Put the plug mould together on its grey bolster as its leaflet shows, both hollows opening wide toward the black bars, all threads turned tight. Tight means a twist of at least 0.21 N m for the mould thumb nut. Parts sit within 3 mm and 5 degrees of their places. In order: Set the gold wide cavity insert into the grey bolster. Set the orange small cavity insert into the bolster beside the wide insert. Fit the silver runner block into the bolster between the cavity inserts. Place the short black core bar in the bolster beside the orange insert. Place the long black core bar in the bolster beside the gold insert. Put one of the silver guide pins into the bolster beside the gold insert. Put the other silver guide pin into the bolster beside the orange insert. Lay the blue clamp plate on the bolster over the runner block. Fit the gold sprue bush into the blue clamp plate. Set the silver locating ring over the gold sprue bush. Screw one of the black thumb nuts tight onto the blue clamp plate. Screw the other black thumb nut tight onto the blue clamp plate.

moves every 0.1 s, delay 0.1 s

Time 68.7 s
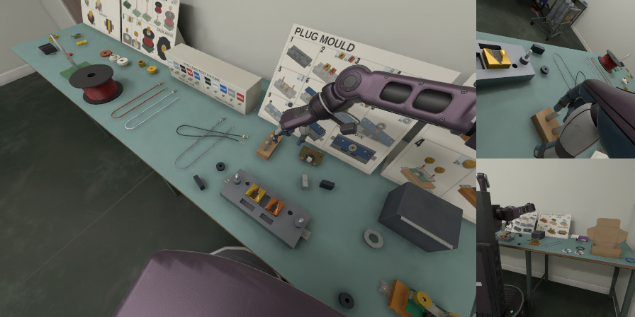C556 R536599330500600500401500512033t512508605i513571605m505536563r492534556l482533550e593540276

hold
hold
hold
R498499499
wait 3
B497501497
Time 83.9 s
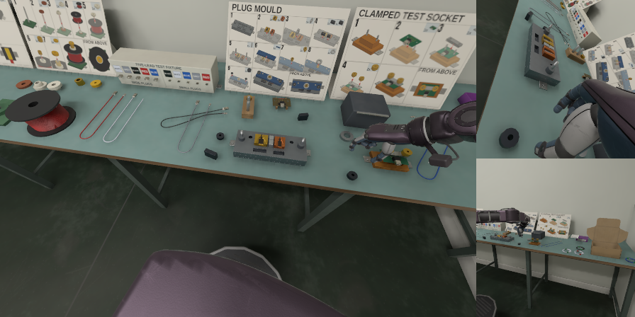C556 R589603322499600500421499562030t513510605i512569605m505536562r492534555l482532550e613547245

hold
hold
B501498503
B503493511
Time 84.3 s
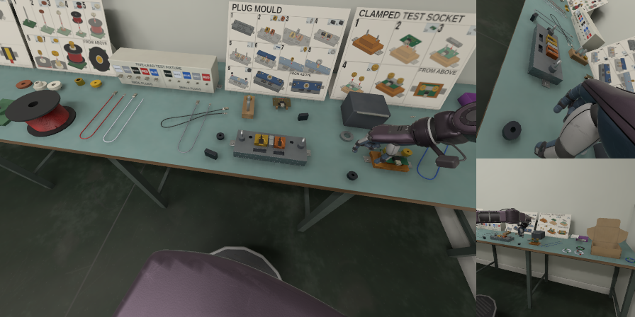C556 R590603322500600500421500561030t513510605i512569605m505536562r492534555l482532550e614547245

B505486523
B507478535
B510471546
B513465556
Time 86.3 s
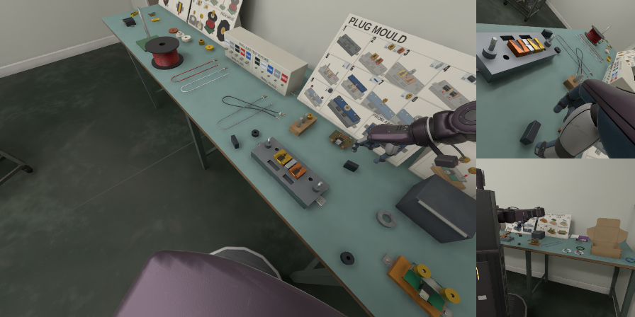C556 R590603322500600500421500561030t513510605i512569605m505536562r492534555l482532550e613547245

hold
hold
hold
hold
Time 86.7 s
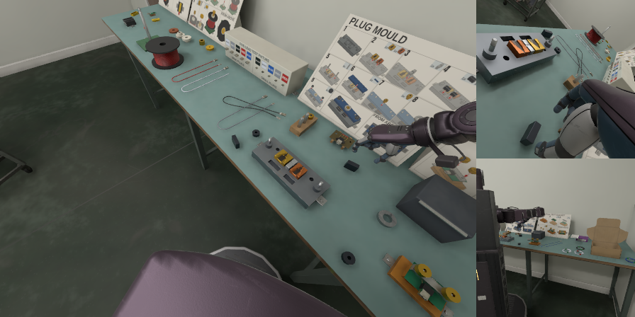C556 R590603322500600500421500561030t513510605i512569605m505536562r492534555l482532550e613547245

hold
R498505500500499500500i500501500
R497512501
R497520502500498500500
R497525503500498500500
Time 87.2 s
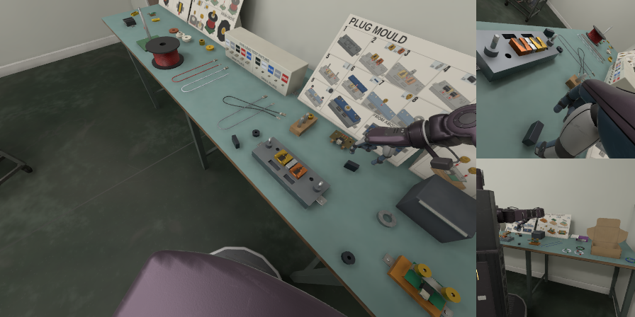C556 R590608322500600500420500560030t513510605i512569605m505536562r492534555l482532550e613549247

R497525502500498500500
R497521501
R498514500
R499508499
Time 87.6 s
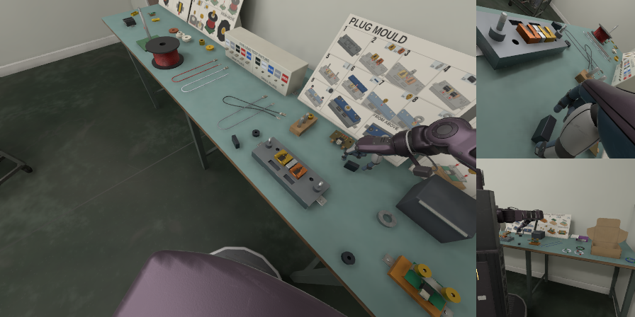C556 R589617323499600500419500558030t513510605i512569605m505536562r492534555l482532550e612554249

hold
hold
R499499500
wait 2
Rt500505500i500495500
hold
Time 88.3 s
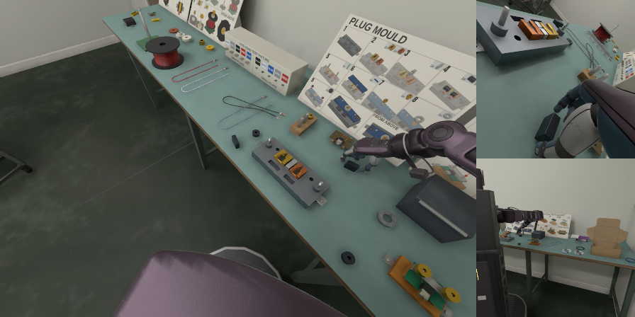C556 R589618323499600500419500558029t513511605i512568605m505536562r492534555l482532550e612555249

Rt500505500i500495500
Rt500504500i500495500
Rt500504500i500495500
Rt500504500i500495500
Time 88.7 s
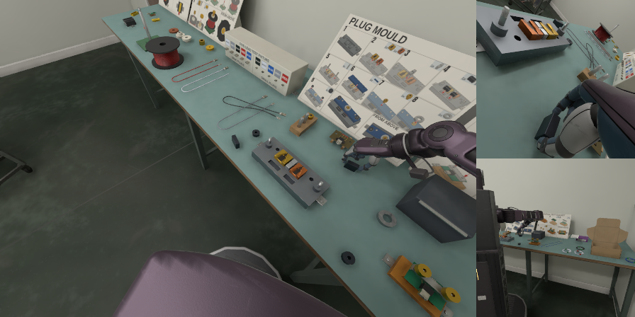C556 R589618323499600500419500558020t513516605i512562605m505536562r492534555l482532550e612555249

Rt500501500i500495500
Rt500504499i501495499
Rt501511498i502489498m500500498r500500498l501501498
Rt501518495i502484495m500500497
R499496499t501519495i502483495r500500497l501500498
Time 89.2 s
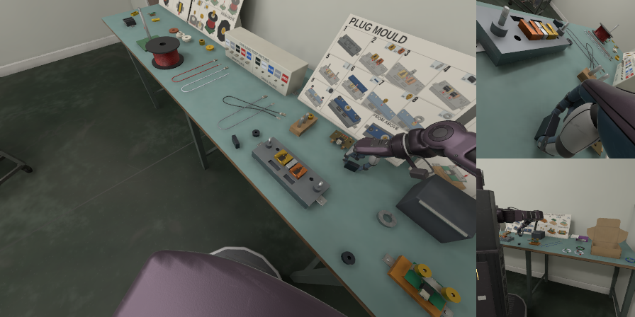C556 R589618323499600500419500558018t513517604i513559605m505536561r492534554l482533549e612555249

R498491499t501519495i502482495m500500497l500500498
R494481498500501499500r500500498l500500498e502487498
R486472496500502499500m500500497r500500498l500500498e504480494
R474466494500504500500r500500498l500500498
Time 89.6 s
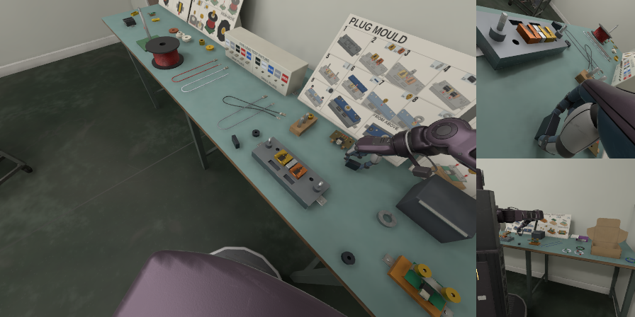C556 R588613322500600500419500559017t513518604i512559605m505536558r492534552l482533547e613550247

R463467491500505500500
R454474488500507500500m500500498r500500498l500501498
R448484486500508500500
R445493485500509501500e496480505
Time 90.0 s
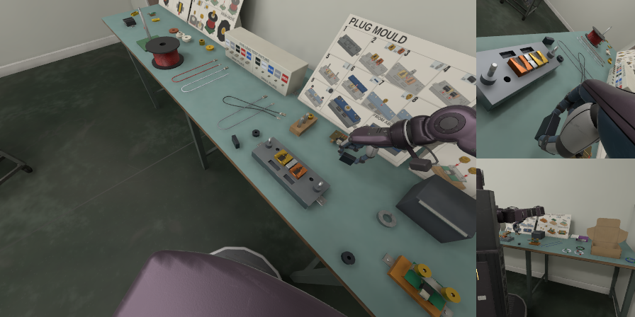C556 R572601319501600500424500565017t513518604i512559605m505536555r492533549l482534544e613542245

R444497485500509501500m500501498r500501499l500501499e493479512
R444499485500509501500e490484519
R446499486499509500500
R455500488500508500500
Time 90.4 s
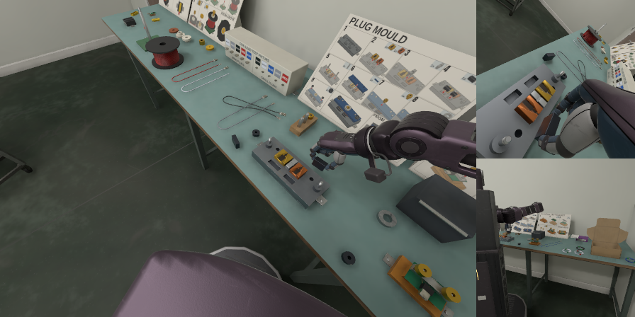C556 R550600313500600500433500574017t513518604i512559605m505537553r492534548l482535543e609535252

R468500492500506501500t502518496r500501499
R481500495
hold
hold
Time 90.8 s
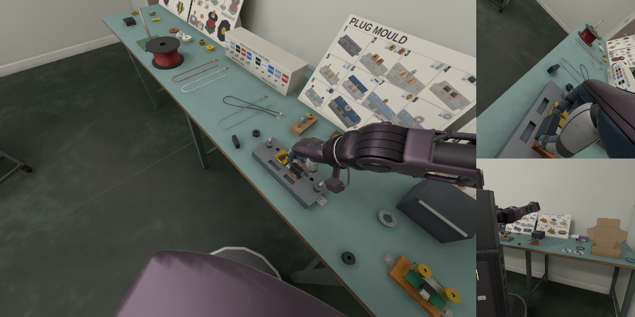C556 R538600309500600500438500578017t513518604i512559605m505537553r492535547l482535543e607536257

hold
hold
R498504500
R497509500
R497514500
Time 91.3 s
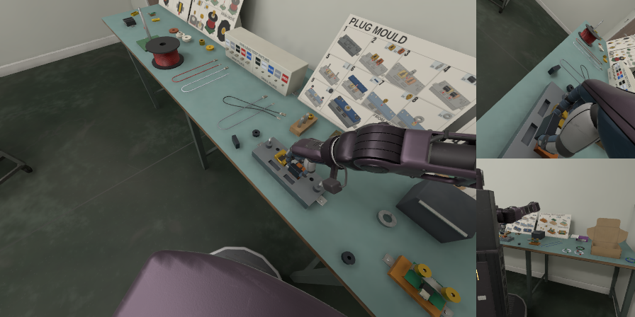C556 R538601310500600500438500578017t513518605i512559605m505537553r492535547l482535543e607537258

R498516500
R498514500
R498510500
hold
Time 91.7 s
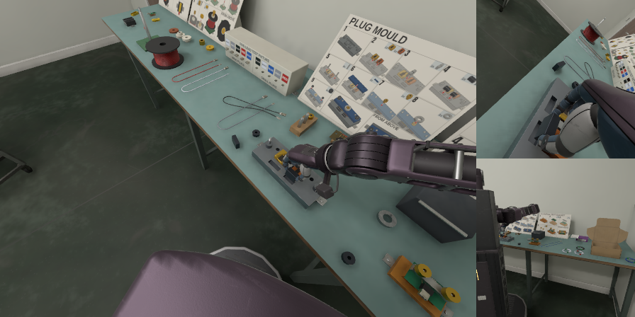C556 R538607310500600500438500578017t513518605i512559605m505537553r492535547l482535543e607542259

R499501499
hold
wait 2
R499501499501499499500
R499502499502499499500
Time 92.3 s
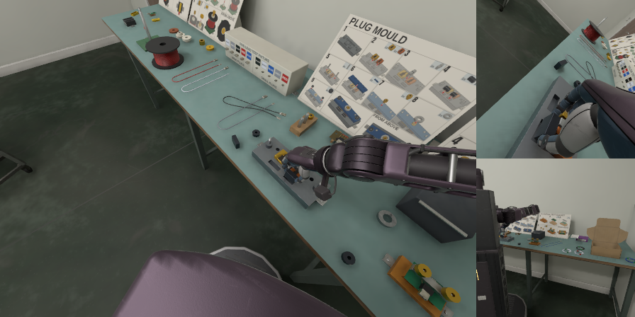C556 R538608310500600500438500578017t513518605i512559605m505537553r492535547l482535543e607542259

R499503499502499499500
R499502499
R499502500
R499502501
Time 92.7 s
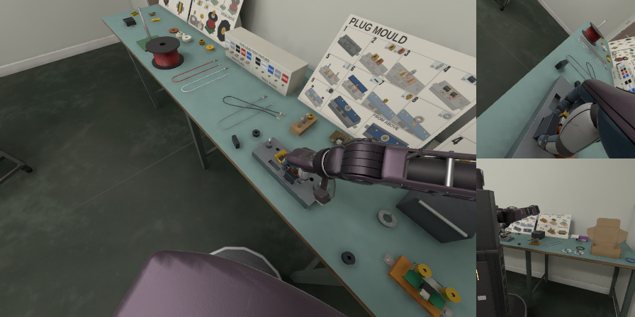C556 R538610309501600502437499578017t513518605i512559605m505537553r492535547l482535543e607544259

R499502502
R499502501
R499503500
R499503500
